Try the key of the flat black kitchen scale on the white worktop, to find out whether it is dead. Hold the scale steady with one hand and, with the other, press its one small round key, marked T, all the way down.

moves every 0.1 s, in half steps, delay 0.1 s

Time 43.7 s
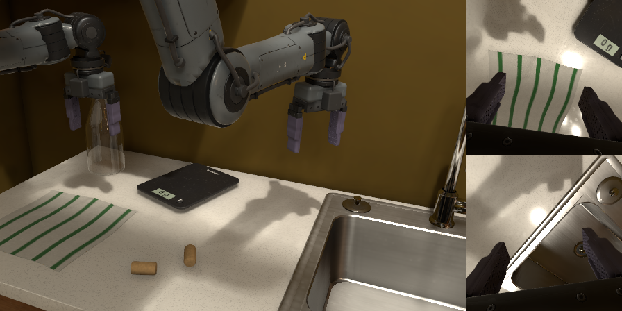C521 R541573464499600501587500549094e489525390 L422577489502600501594498465094e367531416

hold
R490504502503498497500 L505504502501498497500
R474510505508494490500 L513508505504498494500
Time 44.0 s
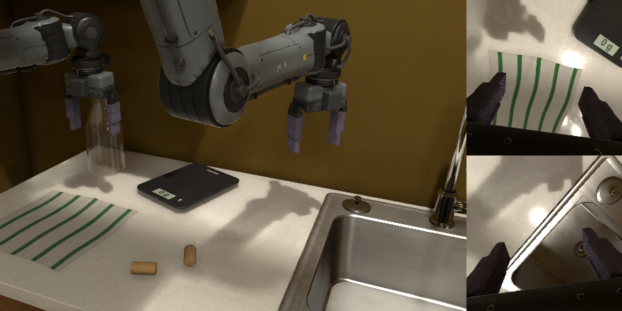C521 R541573464500600501587500549094e489525390 L422577489502600501594498466094e367531416

R456516505513490485500 L521512508507496490500
R444520508516486482460 L528516509508494488460
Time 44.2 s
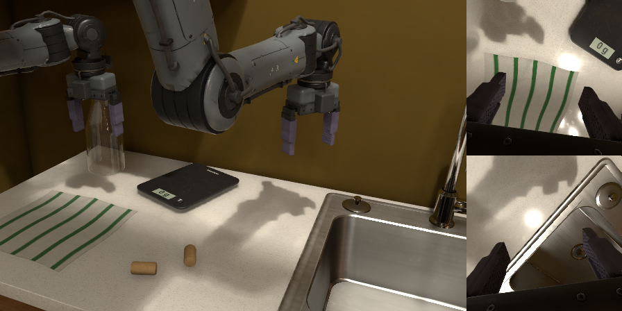C521 R537574465505600505586494551094e487527388 L424578490505600503594496467094e367531416

R436522510519480480460 L534520511510494484460
R430524510520478482460 L536522512510494484460
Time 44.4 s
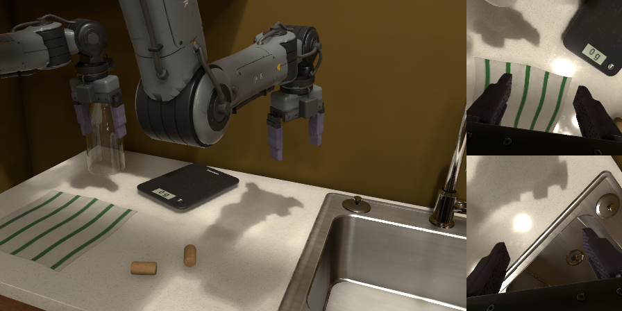C521 R529577467513598514580481557094e482530378 L429581491512599508595491469065e367531416

R425526510520476486500 L536522512510492484460
R427524514521472488460 L538522515512492483460
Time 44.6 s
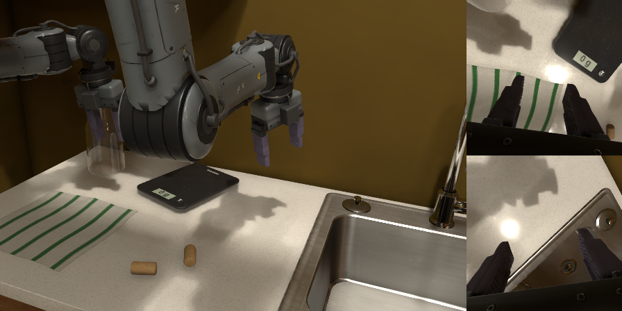C521 R522580467517597520575474561077e480531374 L432583492516598510595488471044e367531416

R426524512520470491460 L535524513512494483463
R426524512517468494460e467504458 L535524513511494482500
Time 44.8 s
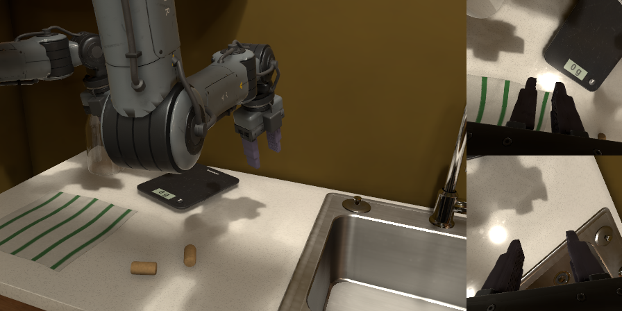C521 R512583469518593532564465568054e475533365 L437586494523596516595482473008e366531416

R426526512517468499460e462502469 L535522513509492482500
R430526510515468504460e453502480 L535524513510492484500
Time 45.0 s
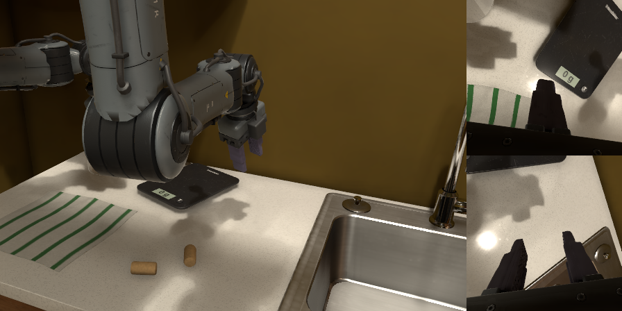C521 R506585470516591538557461572040e473533363 L439588495528594519594478475000e366531416

R432528510512466508467 L533524514512492483500
R434528509511466510500 L529526515511492482500
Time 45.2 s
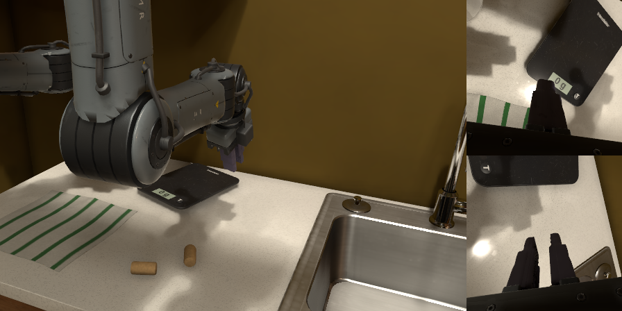C521 R498588471509589544549458576011e469533361 L443591497532591524593473477000e366531416

R438530509509468514500 L528528513509494482500
R444534508506468517500 L527528512510494484500e510498493
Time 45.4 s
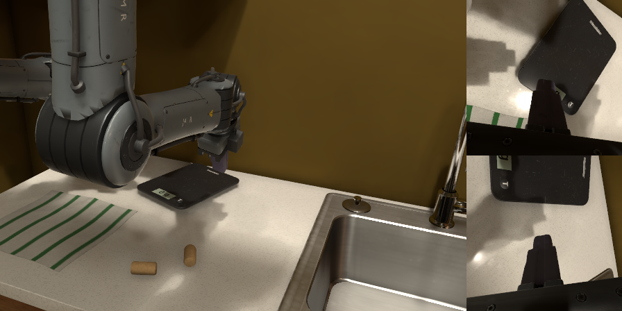C521 R490592473496587548539457581000e460533363 L447595498539587529592466478000e366531416

R454532510503470521500 L526526512510494484500
R464530508503476521500 L520526510510494484500
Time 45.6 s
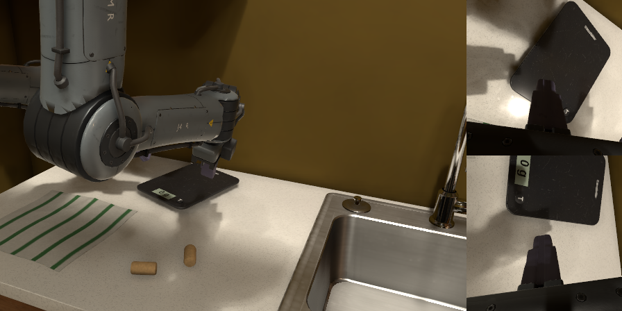C521 R485595473487586549533457584000e459532365 L450597499542584533590463479000e367531416

R474526505501480517500 L513524509509494487500
R484522503500484513500 L509520505507496490500
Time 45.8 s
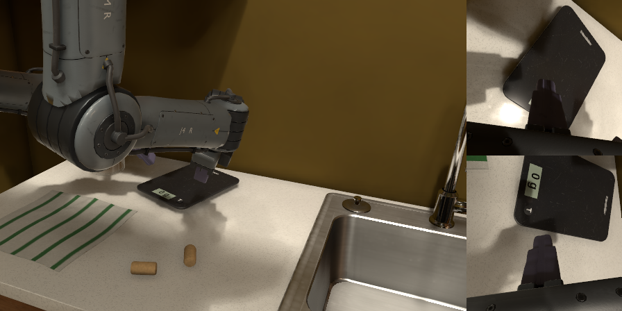C521 R482598474477584548529459586000e457532370 L451600501546581537589458479000e368531416

R493512503498490510500 L506510504
R496504502 L503502503502498499500
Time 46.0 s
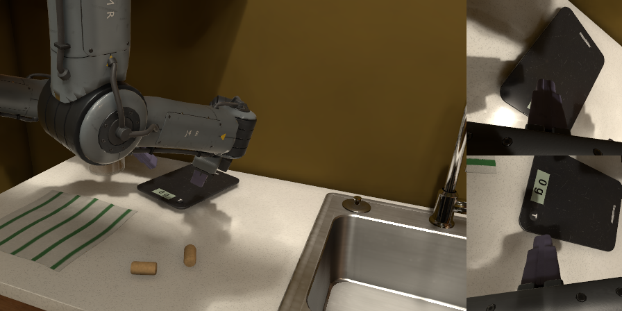C521 R480600475471583547526460588000e458531374 L452602501548579539588456480000e368531416

hold
hold
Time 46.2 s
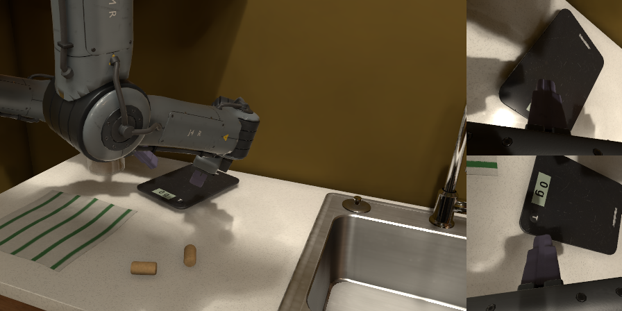C521 R480600475469583546526461588000e459531376 L453602501548578540588456480000e368531416

R500502500 L500504504
R495506504 L510518522
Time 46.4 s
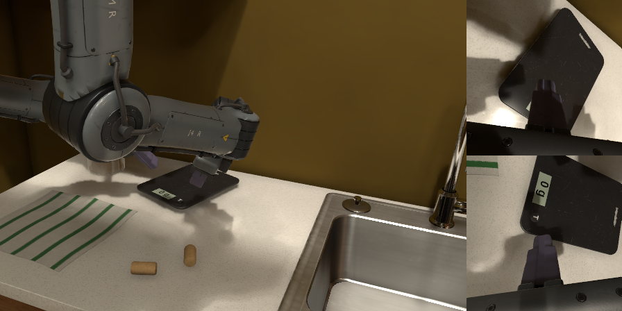C521 R480600475469583546526461588000e459531376 L453602501548578540588456480000e368531416

R488512508 L519532537
R483518515 L519544537
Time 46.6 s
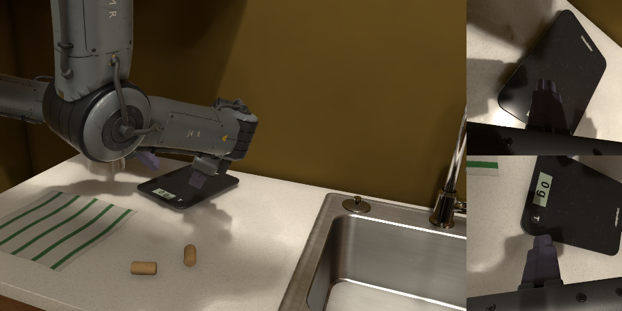C521 R479601475469583546526461588000e459531376 L454605504548578540588456480000e370530418

R480524514 L513550527
R481520511 L506540513
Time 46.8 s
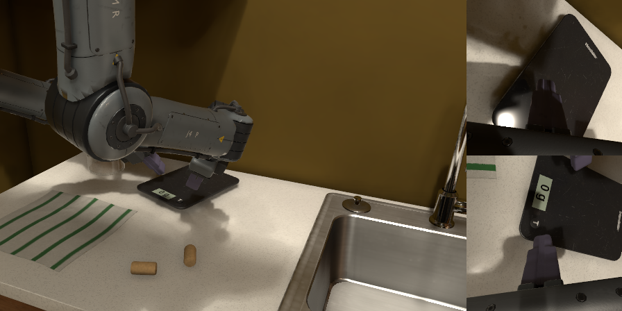C521 R477604477469583546526461588000e459531376 L456610508548578540588456480000e374528425

R488512508 L502522504
R494506505
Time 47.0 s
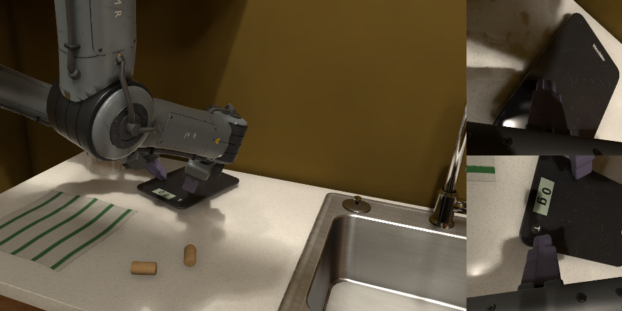C521 R475606478469583546526461588000e460531377 L457613510548578540588456480000e377526429

hold
hold
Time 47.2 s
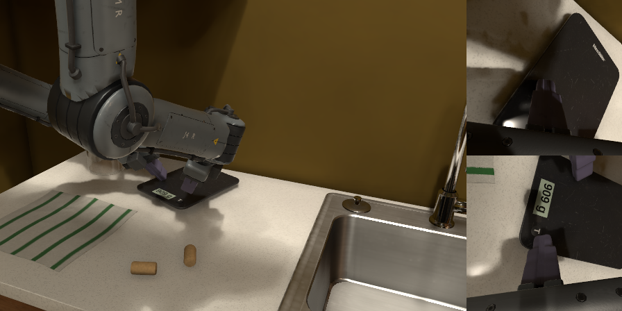C521 R475606478469583546526461588000e460531377 L457613510548578540588456480000e377526429

hold
R484504508
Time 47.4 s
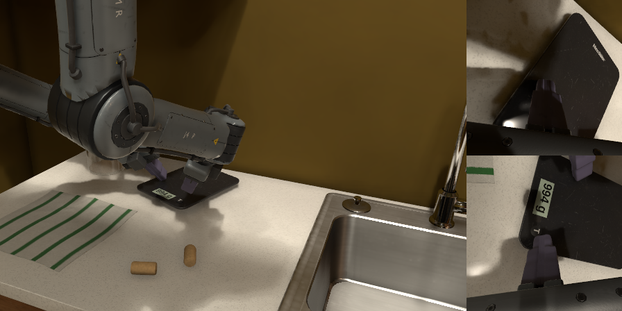C521 R475606478469583546526461588000e460531377 L457613510548578540588456480000e377526429

R468512517
R465518520
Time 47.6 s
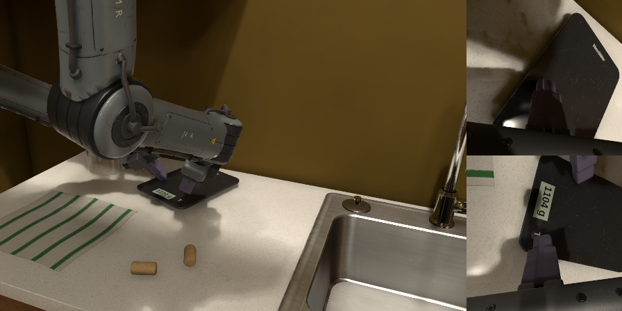C521 R472607480469583546526461588000e460531378 L457613510548578540588456480000e377526429

R473522517
R484522509
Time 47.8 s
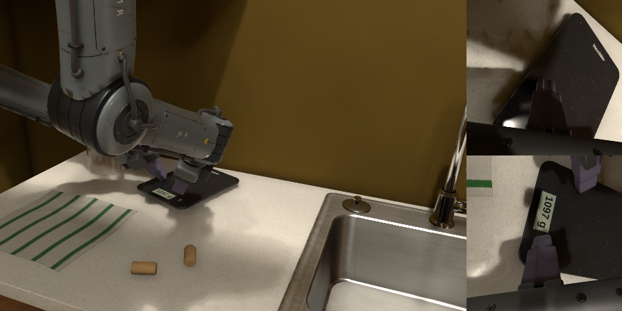C521 R469609482469583546526461588000e459531379 L457613510548578540588456480000e377526429

R495518503
R502514499
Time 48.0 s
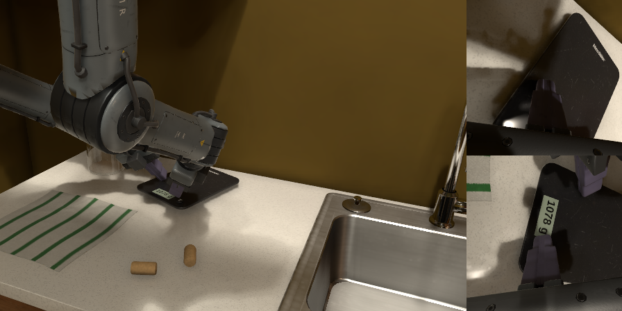C521 R467612483469583546526461588000e460530380 L457613510548578540588456480000e377526429

R500512500
R500508500
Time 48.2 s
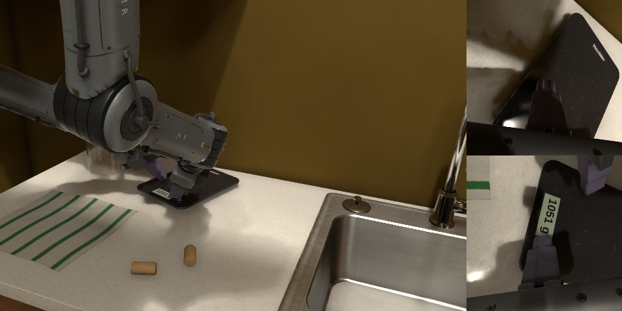C521 R467613483469583546526461588000e460530381 L457613510548578540588456480000e377526429

hold
hold
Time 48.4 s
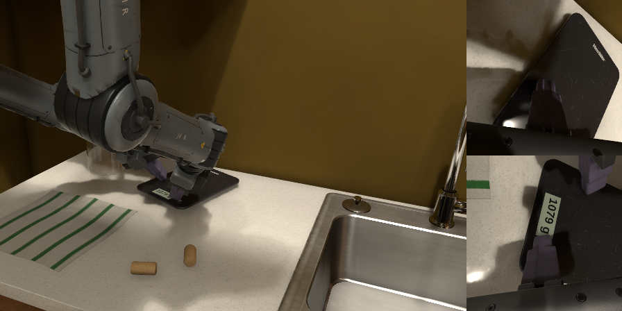C521 R467613483469583546526461588000e461530381 L457613510548578540588456480000e377526429

R503488497
R504468494500500500540
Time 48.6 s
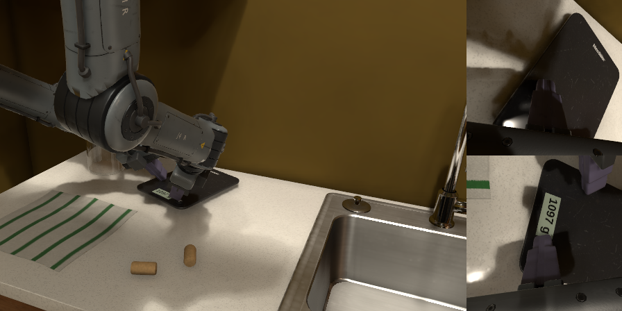C521 R467612483469583546526461588000e460530380 L457613510548578540588456480000e377526429

R508448488500500500540e493504475
R510432484500500500540e501506469
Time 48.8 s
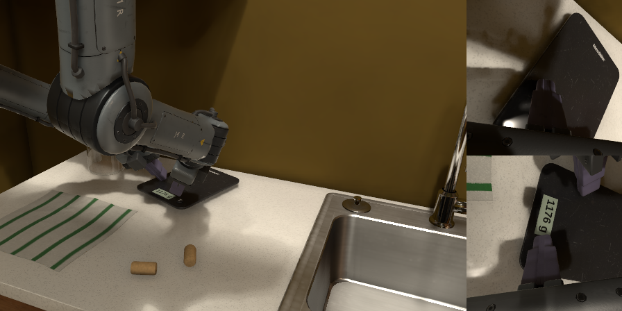C521 R468609482469583546526461588000e459530379 L457613510548578540588456480000e377526429

R518422476500500500540e489504472
R517418475501500502540e484502481
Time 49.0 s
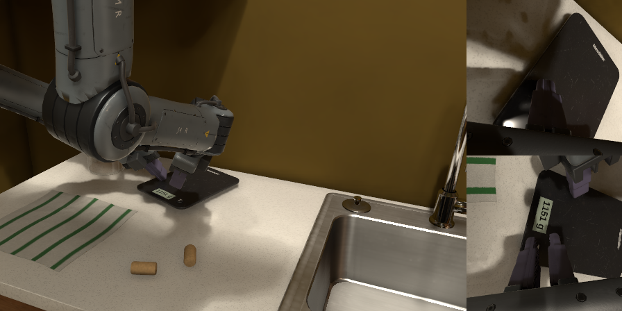C521 R470598479470583546526461588031e458531374 L457613510548578540588456480000e377526429

R517424475501500502540e496502486
R519432474500500500540e508502494 L499506498
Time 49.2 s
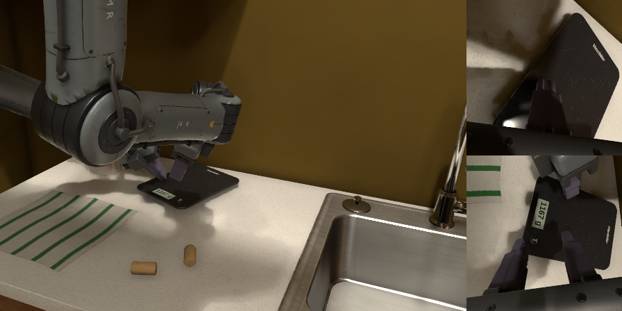C521 R471592477469583547527461588053e457531373 L457613510548578540588456480000e377526429

R516444477500498500535e511500499 L498492496
R511458482e511500506 L495472494500500500540e488508475
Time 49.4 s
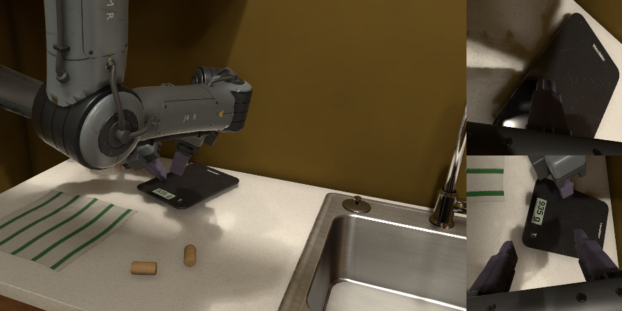C521 R473584474470583547526460588081e458532372 L457613509548578540588456480000e377527429

R508472488498500501500e506498508 L487444491500500500540e476516458
R506482493 L479428483500500500540e463520449
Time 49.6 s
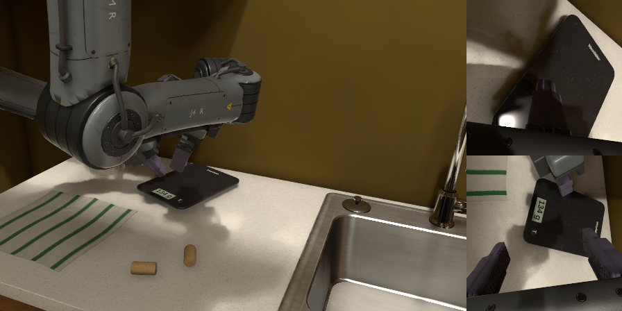C521 R474580472470583547526460588094e459532372 L456609509548578540588456480000e375527427

R501492497 L472418478500500500540e458518447
L468414473500500500540e460516448
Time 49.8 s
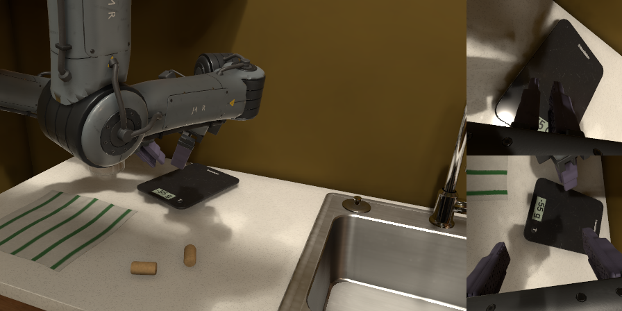C521 R475579472470583546526461588094e459531373 L453600507548578540588456480023e371530421

L469418475500500500540e467510452
L469428477500500500540e473508462
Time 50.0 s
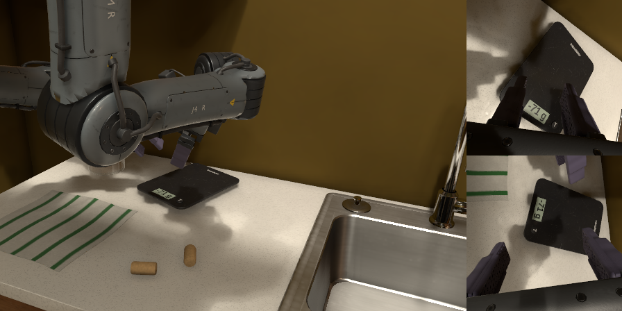C521 R475579472469583546526461588094e458531373 L450590504548578540588456480052e367531415

L476448482500500500535
L486466489
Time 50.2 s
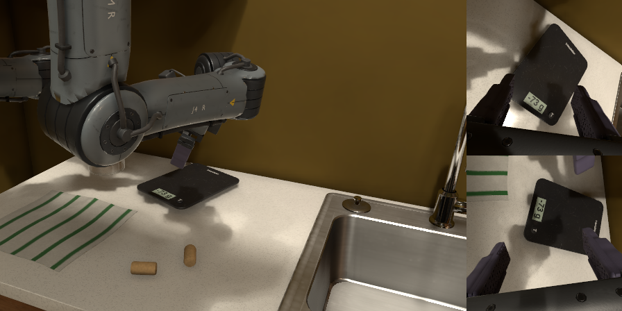C521 R475579472469583546526461588094e458531373 L447583501548578540588456480081e364532411

L493482494
hold
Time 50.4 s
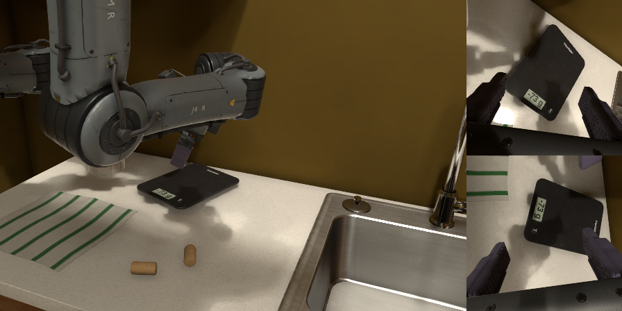C521 R475579472469583546526461588094e458531373 L446580500548578540588456480094e362533409

hold
hold
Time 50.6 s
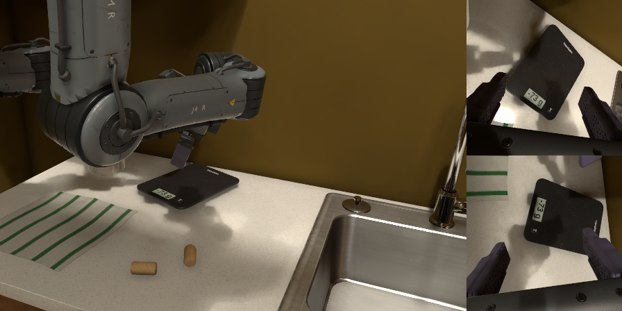C521 R475579472469583546526461588094e458531373 L445580500548578540588456480094e362533408

hold
hold
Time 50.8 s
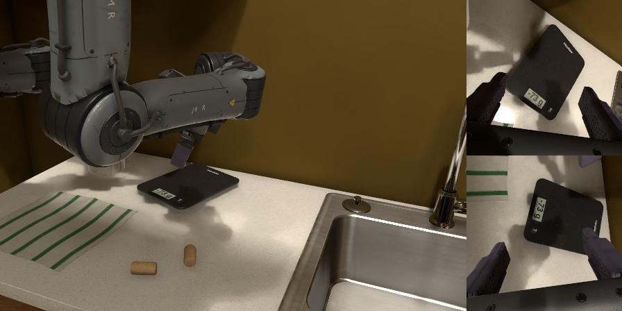C521 R475579472469583546526461588094e458531373 L445580500548578540588456480094e362533408

hold
hold
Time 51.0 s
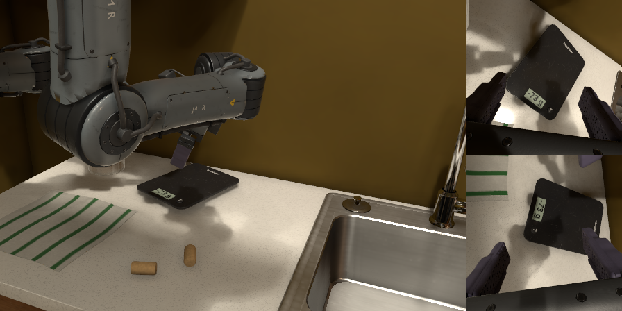C521 R475579472469583546526461588094e458531373 L445580500548578540588456480094e362533408

hold
hold
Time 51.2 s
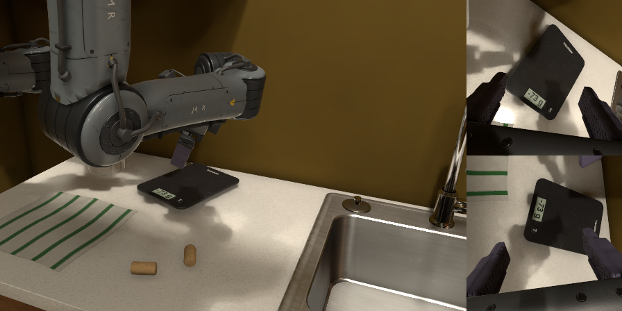C521 R475579472469583546526461588094e458531373 L445580500548578540588456480094e362533408

done
